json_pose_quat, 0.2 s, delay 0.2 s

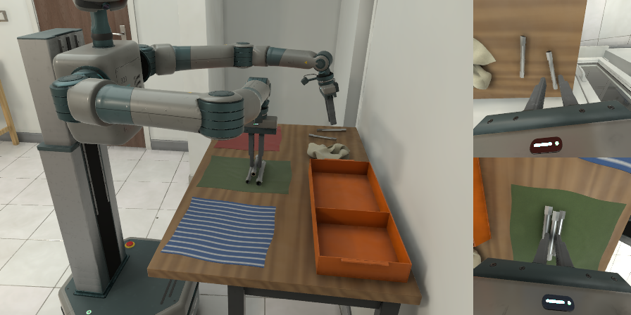R 545 -10 45, -1 0 -100, -100 2 1, 16. L 835 409 55, 25 -1 -97, -11 99 -3, 32. Base. Camera 639 -1117 625, -13 88 -45, 99 14 -1
{"right": {"position": [0.545, -0.010, 0.045], "rotation": [0.003, 0.699, -0.715, -0.001], "gripper": 0.016}, "left": {"position": [0.835, 0.409, 0.055], "rotation": [0.128, -0.055, 0.990, -0.010], "gripper": 0.032}, "base": [0.000, 0.000, 0.000]}

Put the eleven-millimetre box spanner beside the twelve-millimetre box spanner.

{"right": {"position": [0.544, -0.010, 0.042], "gripper": 0.000}, "left": {"position": [0.838, 0.410, 0.045], "rotation": [0.092, -0.060, 0.994, -0.005]}}
